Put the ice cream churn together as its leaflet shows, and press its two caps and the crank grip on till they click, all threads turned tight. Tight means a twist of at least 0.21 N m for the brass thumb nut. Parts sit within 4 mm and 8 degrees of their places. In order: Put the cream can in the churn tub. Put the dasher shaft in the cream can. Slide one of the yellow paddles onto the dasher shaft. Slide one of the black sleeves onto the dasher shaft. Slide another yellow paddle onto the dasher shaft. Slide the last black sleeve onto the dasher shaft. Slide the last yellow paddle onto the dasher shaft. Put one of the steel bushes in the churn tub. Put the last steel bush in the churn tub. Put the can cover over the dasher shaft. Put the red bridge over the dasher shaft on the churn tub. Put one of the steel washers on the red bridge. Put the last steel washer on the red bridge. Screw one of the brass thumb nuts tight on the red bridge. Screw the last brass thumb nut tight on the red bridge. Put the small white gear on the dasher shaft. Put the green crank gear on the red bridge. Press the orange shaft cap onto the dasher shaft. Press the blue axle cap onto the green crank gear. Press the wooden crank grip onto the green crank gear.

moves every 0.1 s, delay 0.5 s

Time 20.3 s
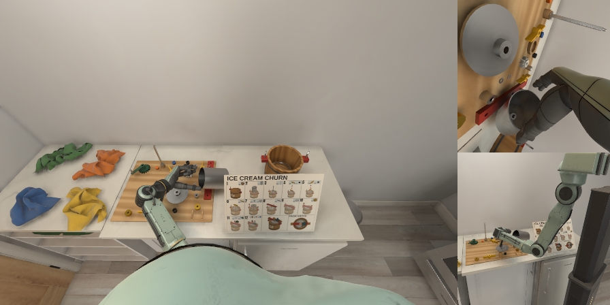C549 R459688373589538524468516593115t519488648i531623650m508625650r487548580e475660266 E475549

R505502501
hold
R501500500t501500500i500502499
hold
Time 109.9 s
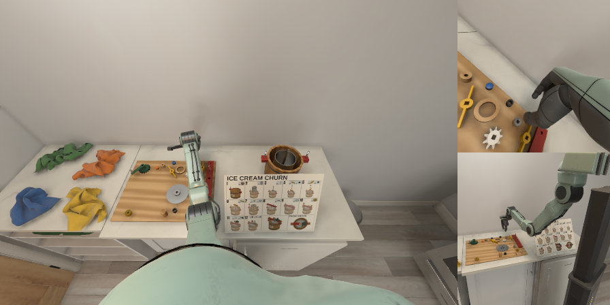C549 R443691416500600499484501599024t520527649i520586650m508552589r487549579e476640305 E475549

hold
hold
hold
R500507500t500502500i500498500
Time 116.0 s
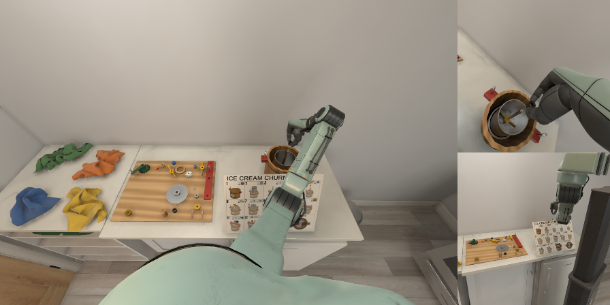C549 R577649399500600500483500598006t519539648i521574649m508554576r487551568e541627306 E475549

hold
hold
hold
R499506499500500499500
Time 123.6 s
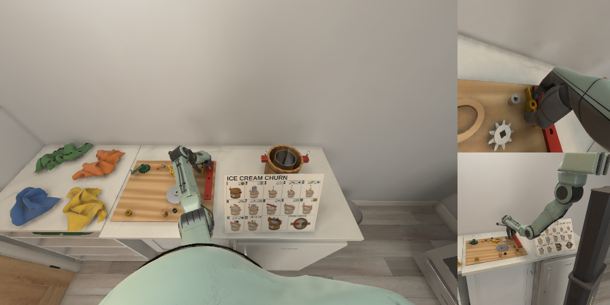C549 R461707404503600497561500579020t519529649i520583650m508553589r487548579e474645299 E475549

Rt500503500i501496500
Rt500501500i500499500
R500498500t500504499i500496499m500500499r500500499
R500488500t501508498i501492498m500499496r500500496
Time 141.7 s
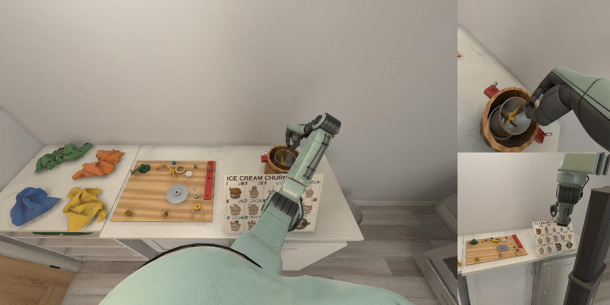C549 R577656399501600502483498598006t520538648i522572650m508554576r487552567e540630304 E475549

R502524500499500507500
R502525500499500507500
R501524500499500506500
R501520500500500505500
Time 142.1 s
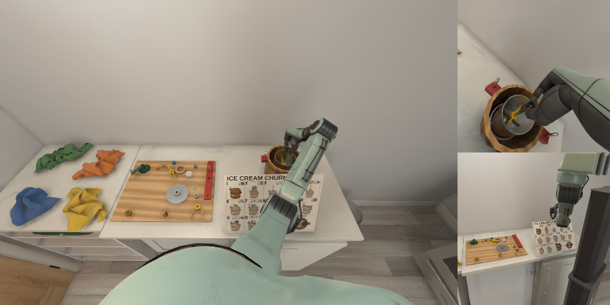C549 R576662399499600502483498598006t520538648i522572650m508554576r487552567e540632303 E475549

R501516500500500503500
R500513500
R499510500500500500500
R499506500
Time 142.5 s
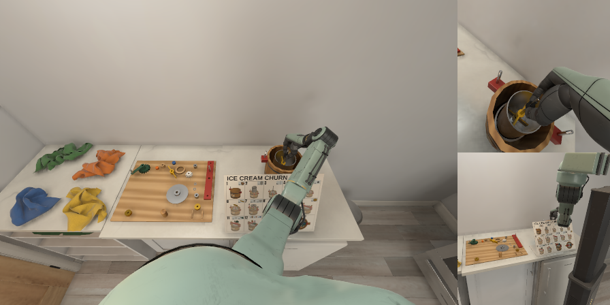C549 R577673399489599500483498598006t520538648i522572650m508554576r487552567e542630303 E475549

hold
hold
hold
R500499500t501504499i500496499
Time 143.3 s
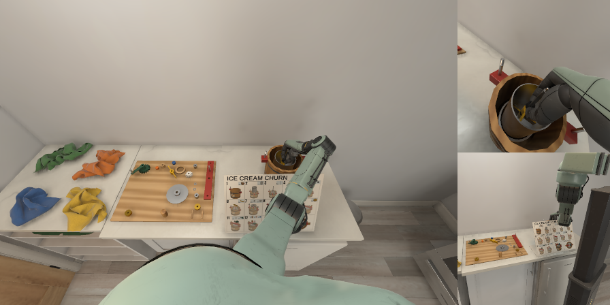C549 R577681399485599500483498598006t520538648i522572650m508554576r487552567e543629303 E475549

R499474500i500501500
R495461500t500495500i499505500m500500501r500500501
R487453500500501500500t500493500i499508500m500501504r500498506
R473459500i499507500m500500506
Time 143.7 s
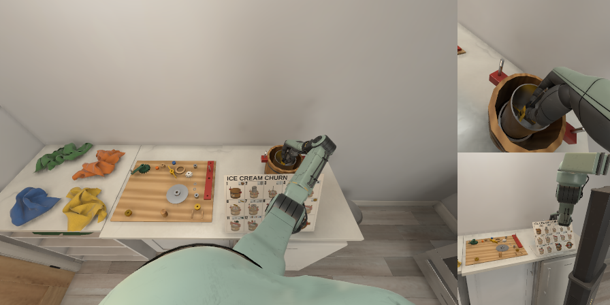C549 R577680399485599500483498598009t520536648i522574650m508554576r487552567e543629303 E475549

R459471499499501499500i499504500m500496507r500499506
R450487499499502499500i499502500m500498507r500499506
R445501500500503499500t500500501m500500506r500499506
R444509500499502499500m500502504r500499504
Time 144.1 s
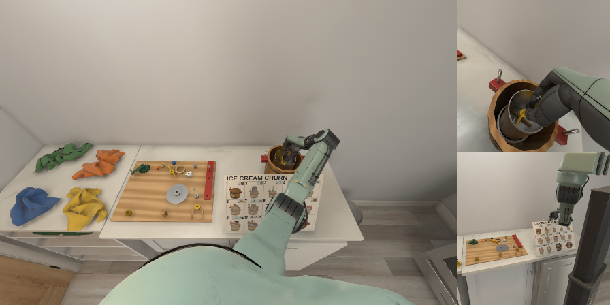C549 R575667399485599500483497599014t520533648i521577650m508554577r487552568e542629303 E475549

R445511500499502498500m500500503
R446512500500502498500m500500502
R446512499500502499500
R446512499500502499500
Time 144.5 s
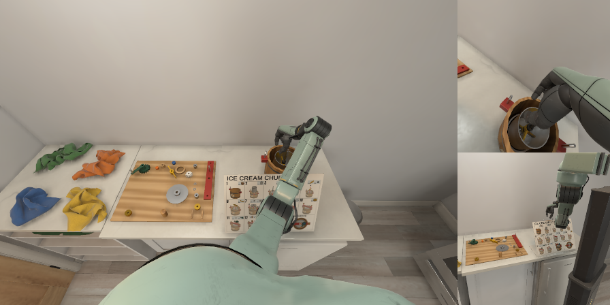C549 R557657399487599501486498599020t520529648i520584650m508551586r487549577e531637302 E475549

R446512500500502498500
R446512500500502498500
R446511499500503499500
R446511499500503499500
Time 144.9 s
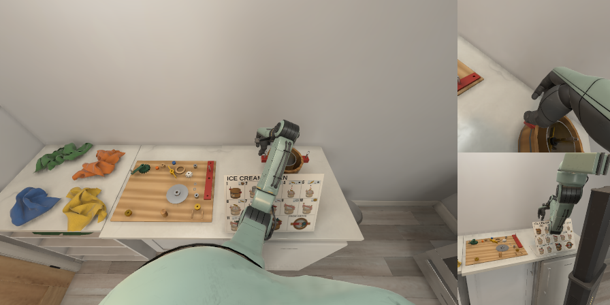C549 R533662399490600501490498599020t520529649i520584650m508552589r487549579e517646297 E475549

R446512499500502498500
R446512499500502498500
R446511500500502499500
R446512500500502499500
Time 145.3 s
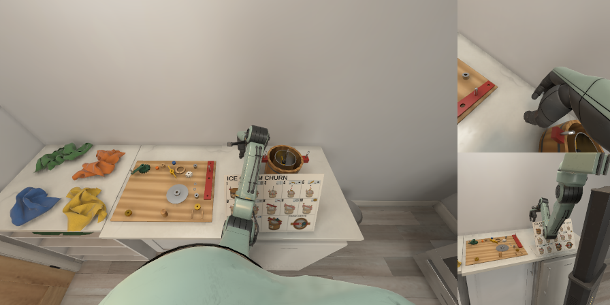C549 R510667399493600501493499600020t520529649i520584650m508552590r487549579e504651293 E475549

R446512500500502498500
R446512499500502498500
R446511499500502498500
R446511499500502499500
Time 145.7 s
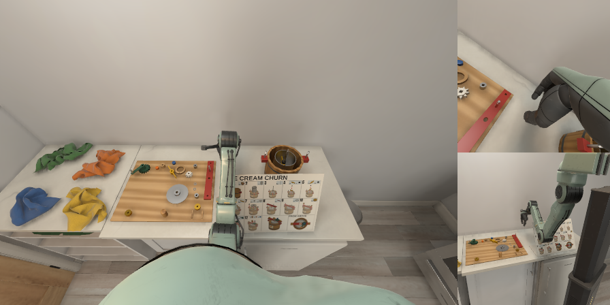C549 R486672399496600501497499600020t520529649i520584650m508552590r487549579e494653290 E475549

R446511500500503499500
R446511500500503498500
R446512500500502498500
R446512500500502499500
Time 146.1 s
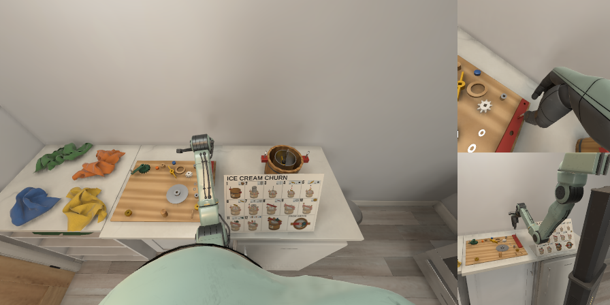C549 R462678398499600501501499600020t520529649i520584650m508552590r487549579e483652290 E475549

R449513499500502499500
R461521499
R475529500501501499500
R489526500
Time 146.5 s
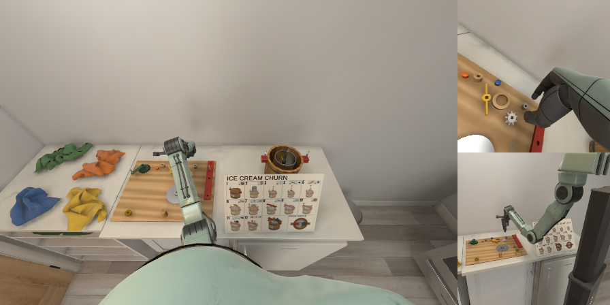C549 R438683398502600500505500600020t520529649i520584650m508552590r487549579e472648292 E475549

R498518500
R501509500500500501500
hold
R501500500
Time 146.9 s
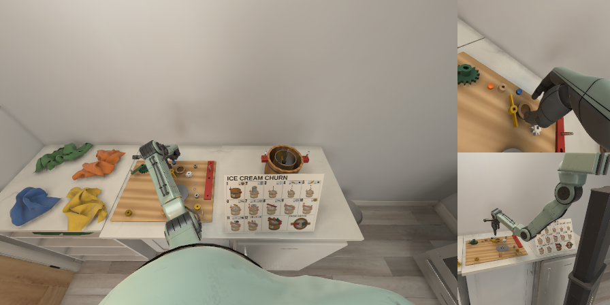C549 R419691398504600499508500600020t520529649i520584650m508552590r487549579e463644295 E475549

hold
hold
hold
R500507500
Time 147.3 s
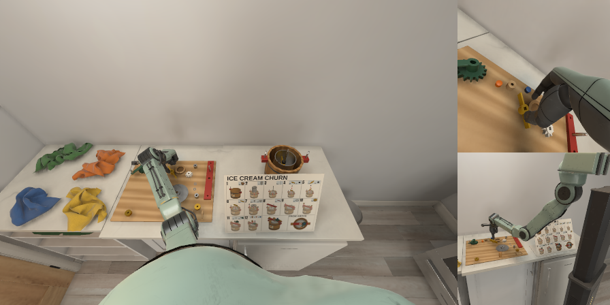C549 R417698398504600500508500600020t520529649i520584650m508552590r487549579e462644295 E475549

R500514500
R500517500
R500517500
R500514500
R500510500
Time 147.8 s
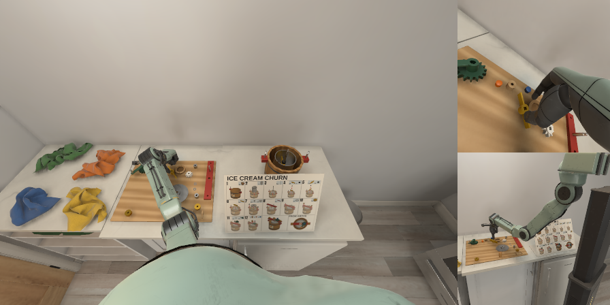C549 R417698398504600500508500600020t520529649i520584650m508552590r487549579e462644295 E475549

R500505500
hold
hold
R500501499t500503500i500498500
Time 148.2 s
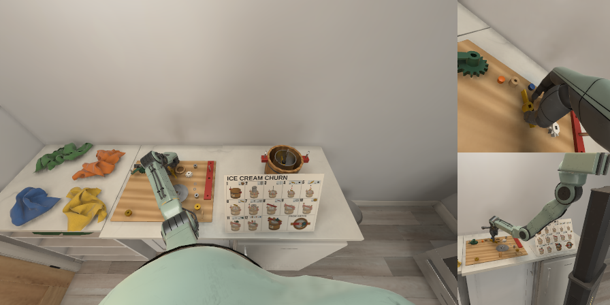C549 R417705398504600499508500600020t520529649i520584650m508552590r487549579e462644295 E475549

Rt500506500i501495500
Rt500506500
Rt499505500i500495500
Rt500505500i500495500
Rt500505500i500495500
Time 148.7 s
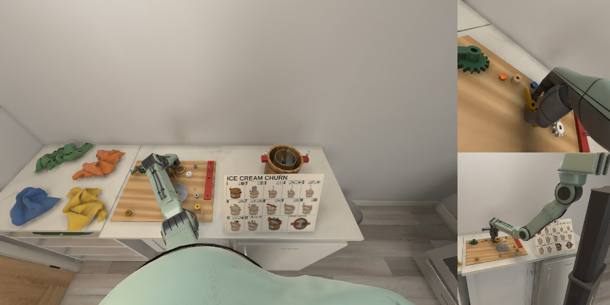C549 R417707398504600500508500600020t520529649i520584650m508552590r487549579e462644295 E475549

Rt500502499i500499499
Rt501505498i501495498m500500499r500500499
Rt500509497i501491497m500499496r500500496
Rt501510497i502490498
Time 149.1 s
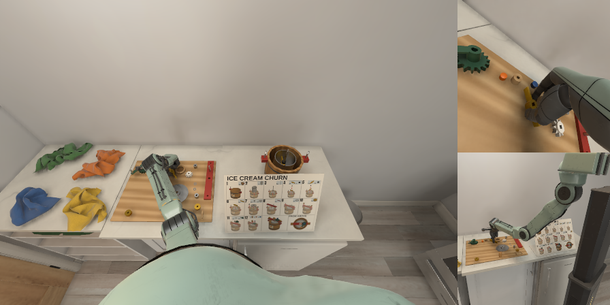C549 R417708398504600500508500600010t519536649i521578650m508552590r487549579e462644295 E475549

R501498500m500500496r500500496
R501488500m500500496r500500497
R502476500i501490497m500500496r500500497
R509464500500498500500m500500496r500501497
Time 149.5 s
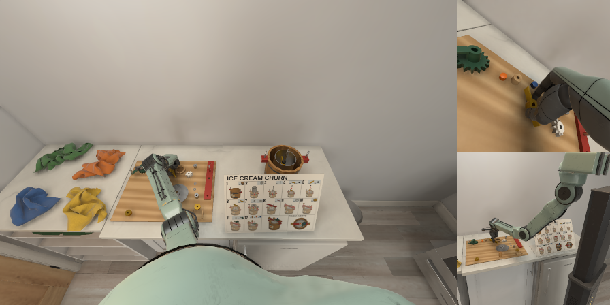C549 R417708398504600500508500600008t520538649i521577650m508552589r487549579e462644295 E475549

R519457500500497500500
R532462500500495500500m500500496r500501497
R543471501499493500500
R550479501499492500500i501491498m500501497r500501498
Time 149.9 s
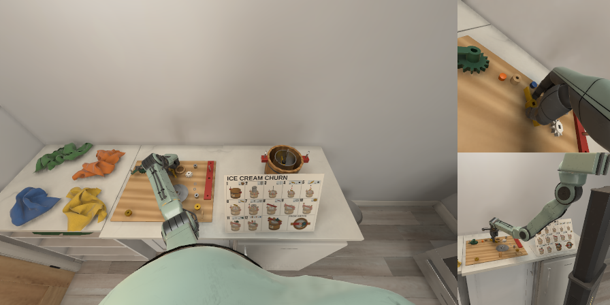C549 R417704398504600500508500600007t520538648i521576650m508552583r487549573e463644294 E475549

R552483501499492499500
R552485500499492499500m500502498r500502498
R552485500500491500500
R552485501500491500500
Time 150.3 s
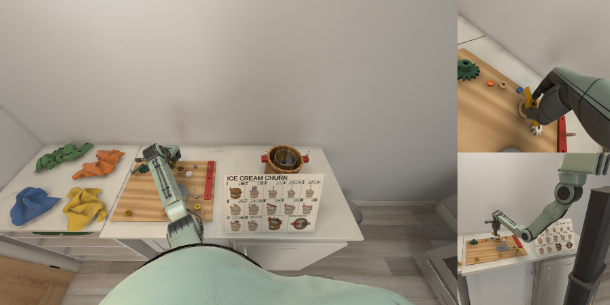C549 R428688398504600501502499600007t520538648i521576650m509552579r487550570e470648292 E475549

R553485501499492500500
R552485501499492500500
R552485500500492499500
R552485500500492499500
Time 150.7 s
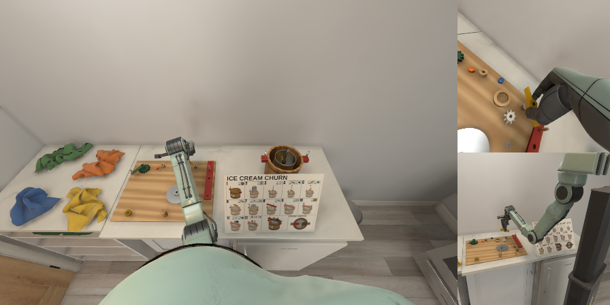C549 R450680398504600501489500599008t520538648i521576650m509554576r487552567e481652290 E475549

R551485500499492500500
R552485501499492500500
R552485501500492500500
R552485501500492500500
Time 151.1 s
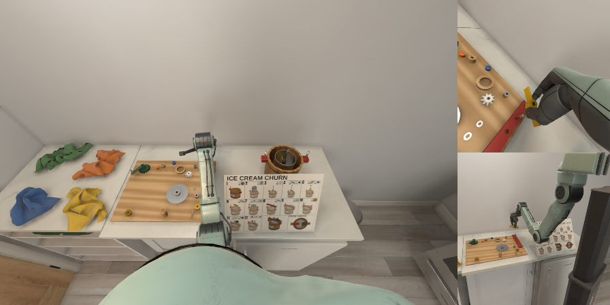C549 R473673398504600501476500597008t520538648i521576650m509554575r487552567e492652292 E475549

R551485500499492500500
R551484500499492500500
R552484500500492500500
R552485500500492500500
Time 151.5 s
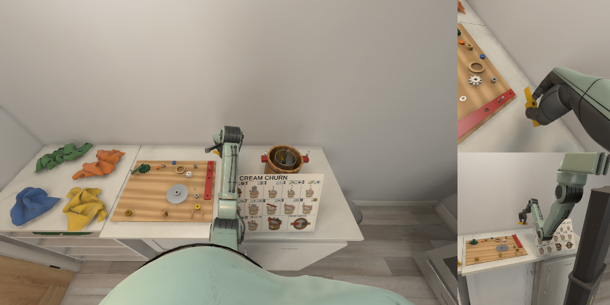C549 R496667399504600502464500593008t520538648i521576650m509554575r487552567e503649296 E475549

R551485500500492499500
R551485500499492499500
R551485500499493500500
R552484501500493500500
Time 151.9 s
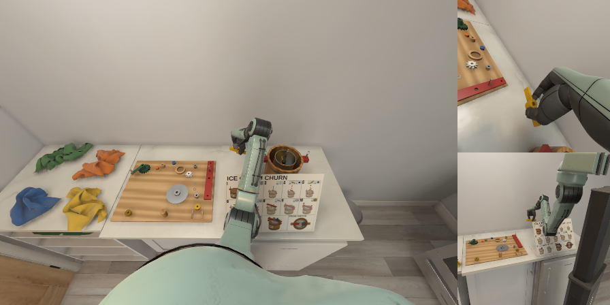C549 R519660399503600502453500588008t520538648i521576650m509554575r487552567e516643302 E475549

R552484501500492500500
R552484500500492500500
R550486500500492499500
R542494500500493499500
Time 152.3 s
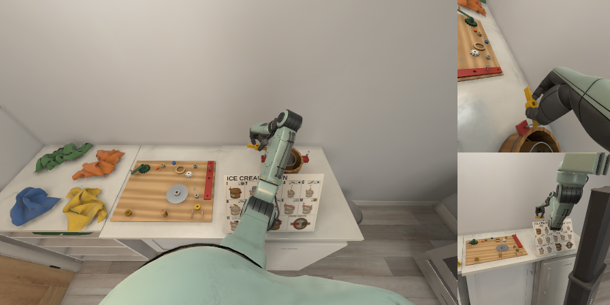C549 R542653399503600502442500581008t520538648i521576650m509554575r487552567e530633307 E475549

R532502500500495499500
R517509500
R505512500
R500509500
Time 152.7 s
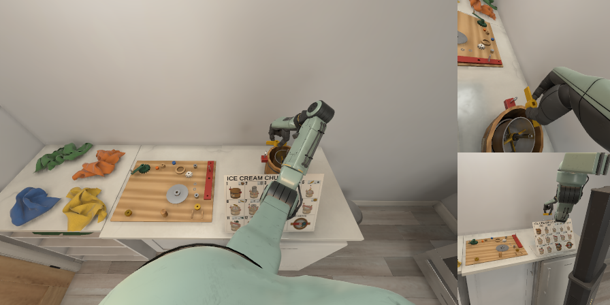C549 R565647399502600502432500574008t520538648i521576650m509554575r487552567e545617312 E475549

R499503500501500500500
hold
hold
hold
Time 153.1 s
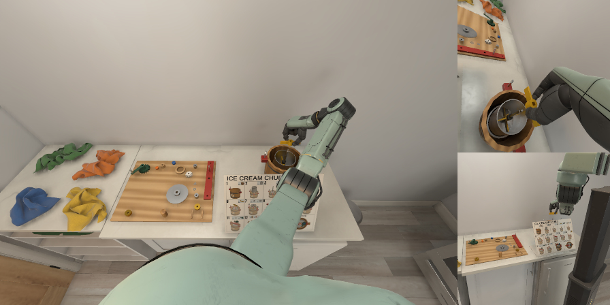C549 R576648399503600502428500569008t520538648i521576650m509554575r487552567e550610313 E475549

hold
hold
hold
R501506499501499501500
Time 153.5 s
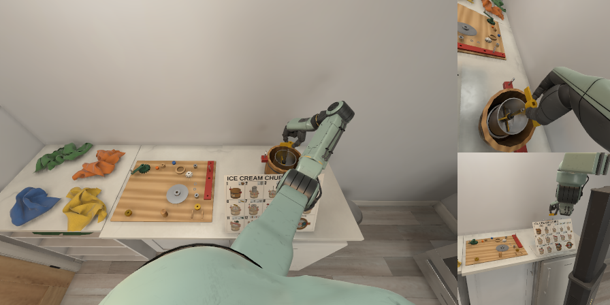C549 R576650399503600503428500569008t520538648i521576650m509554575r487552567e550611313 E475549

R501513498503498502500
R501515498503498502500
R500514499502498502500
R499512499
R499511499t500508498i502490497
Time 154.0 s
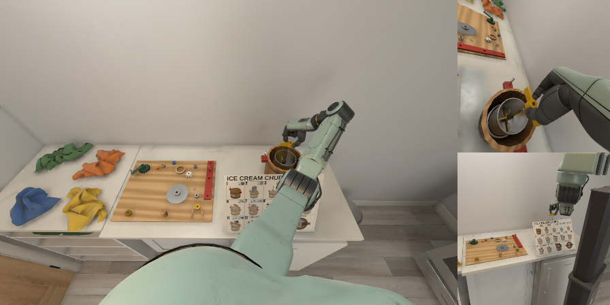C549 R576651399502600504427499569008t520538648i521576650m509554575r487552567e550611313 E475549

R500510500
R500509500
R500505500
hold
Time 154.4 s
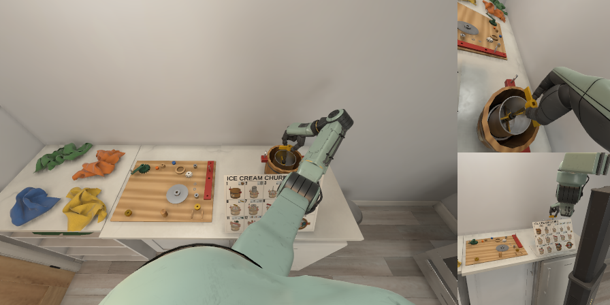C549 R576657399499600507426495567008t520538648i521576650m509554575r487552567e550613311 E475549

hold
hold
hold
R500507500
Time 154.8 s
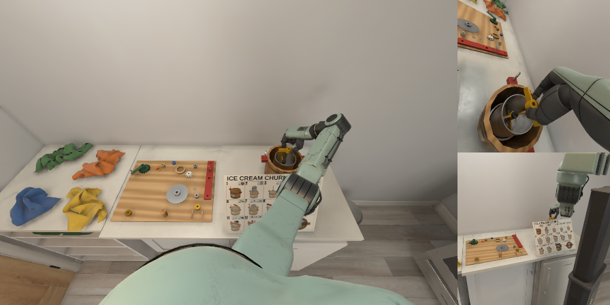C549 R576661399499600507426495567008t519538648i521576650m509554575r487552567e550614311 E475549

R500515500
R500520500
R500521500
R500518499
R500515499
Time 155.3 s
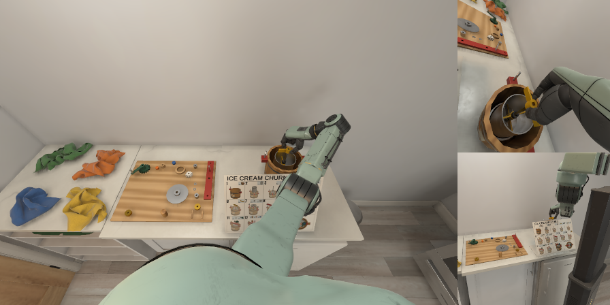C549 R577662399499600507426495567008t519538648i521576650m509554575r487552567e550614311 E475549

R500512500
R500510500t500508499i500492498
Rt500506499i500494498
Rr500500501
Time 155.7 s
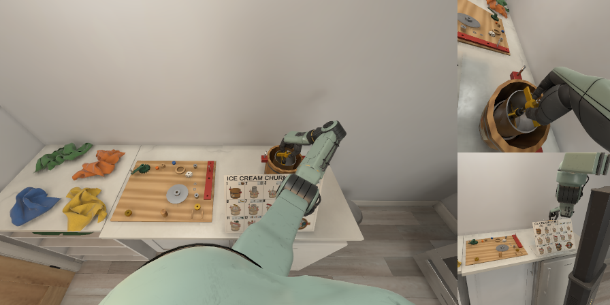C549 R577671399499600507426495567008t519538648i521576650m509554575r487552567e550614311 E475549

R500503500t500508498i501492498
Rt500509498i501491498
Rt500507498i501493498
R500501501t499502499i500498499
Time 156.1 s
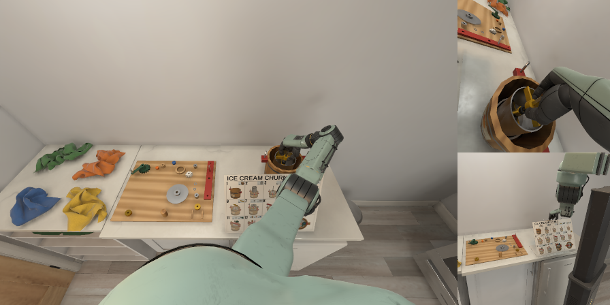C549 R577674399499600507426495567009t520537649i521575650m509555575r487552567e551614311 E475549

Rt499500500i500501500
Rt500499500
R500498500i500501500
R500488499t500499500i500501500
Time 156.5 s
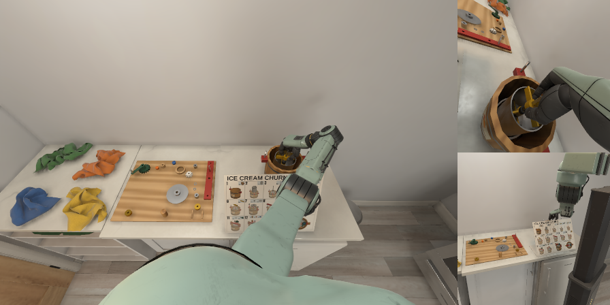C549 R577675399499600507426495567009t521537649i521575650m509555575r487552568e551614311 E475549

R499475500t500497500i500503500
R494461500500501500500t500493500i499507500m500499504r500498503
R487453501t499494500i499506500m500498508r500498506
R475460502499502500500i499503500m500498509r500499506
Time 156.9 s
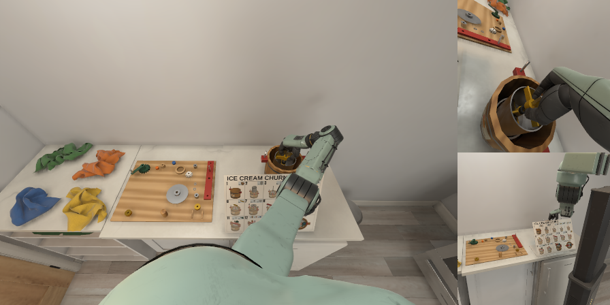C549 R577675399499600507426495567011t521535649i521577650m509554575r487552568e550614311 E475549

R463472503499504500500m499500508r500499506
R454487504499505500500m499500503r500499505
R448500505499506501500m500500503r500499504
R445509504498506501500m500500503r500499503
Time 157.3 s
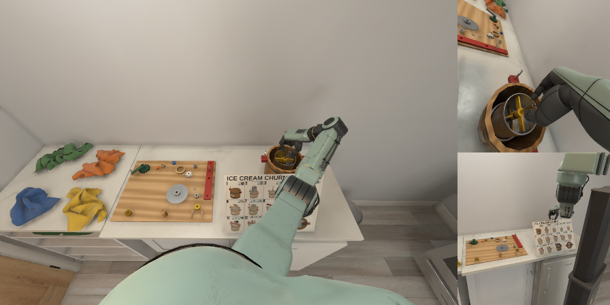C549 R574659399500600507426495568019t520530649i520583650m509553580r487550571e549616310 E475549

R445512504498505501500
R446512504499506501500
R447512504499506500500
R447513504499505500500
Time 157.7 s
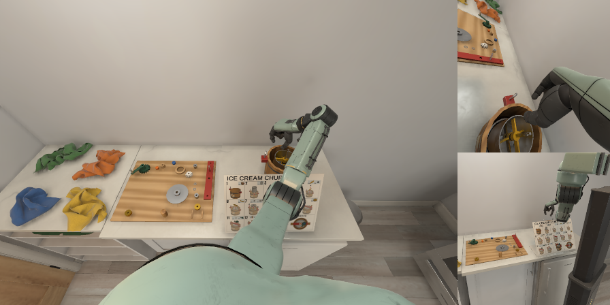C549 R556652400501600506432496573020t520529649i520584650m508552587r487549578e538626310 E475549

R446512505500506501500
R446512505500506501500
R447512504499505500500
R448512504499506500500
